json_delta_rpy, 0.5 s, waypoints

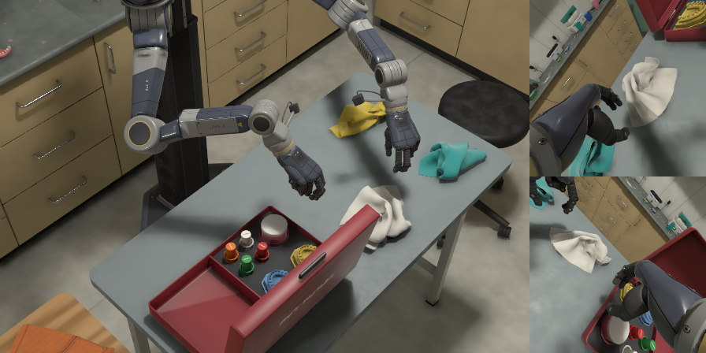R 570 -170 953, -1 0 -100, 98 19 -1, 38, tips 15 20 124, 24 74 125, 6 73 125, -10 40 66, -22 39 60. L 660 101 912, 0 0 -100, -87 49 0, 45, tips 15 -18 124, 24 -78 126, 6 -78 125, -10 -40 66, -21 -39 60. Base. Camera 1310 -1147 2353, -45 50 -74, 74 67 0

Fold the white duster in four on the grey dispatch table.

{"right": {"position": {"x": 57.4, "y": 59.7, "z": -37.8}, "rotation": {"roll": 0.2, "pitch": -0.6, "yaw": 3.6}, "grip": 0.39, "thumb": {"thumb_x": -0.9, "thumb_y": 0.7, "thumb_z": 0.0}, "index": {"index_x": 0.0, "index_y": -1.0, "index_z": 1.0}, "middle": {"middle_x": 0.0, "middle_y": -0.5, "middle_z": 0.0}, "ring": {"ring_x": 0.0, "ring_y": 0.1, "ring_z": 0.1}, "little": {"little_x": 0.2, "little_y": -0.1, "little_z": 0.0}}, "left": {"position": {"x": 12.4, "y": -7.3, "z": -19.3}, "rotation": {"roll": 0.0, "pitch": 0.1, "yaw": -7.7}, "grip": 0.39, "thumb": {"thumb_x": 0.0, "thumb_y": -6.0, "thumb_z": -1.0}, "index": {"index_x": 0.0, "index_y": 4.7, "index_z": -1.0}, "middle": {"middle_x": 0.0, "middle_y": 4.7, "middle_z": -1.0}, "ring": {"ring_x": -0.1, "ring_y": 0.0, "ring_z": -0.3}, "little": {"little_x": -0.1, "little_y": 0.0, "little_z": -1.2}}, "base": {"forward": 0.0, "left": 0.1, "turn_left": 0.0}}
